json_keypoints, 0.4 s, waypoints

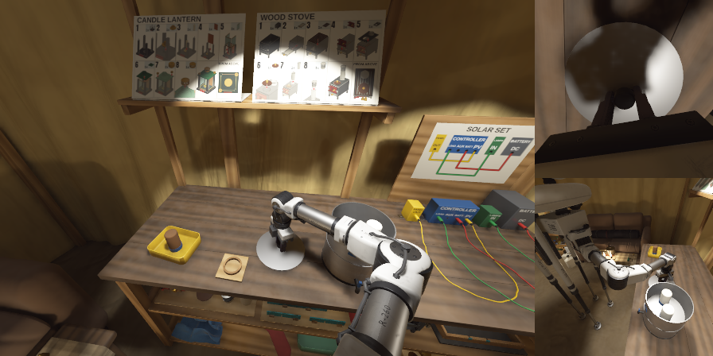R 757 143 27, -1 0 -100, -76 -64 1, 33. Base. Camera 255 29 677, 80 27 -54, 32 -95 0
{"arm": {"points": [758.0, 143.5, 146.7, 777.1, 160.5, 26.4, 736.3, 126.1, 26.9]}, "base": [0.0, 0.0, 0.000]}

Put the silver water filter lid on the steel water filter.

{"arm": {"points": [757.8, 143.4, 158.7, 764.5, 149.8, 38.7, 748.9, 136.7, 38.8]}, "base": [-0.1, -0.1, 0.000]}
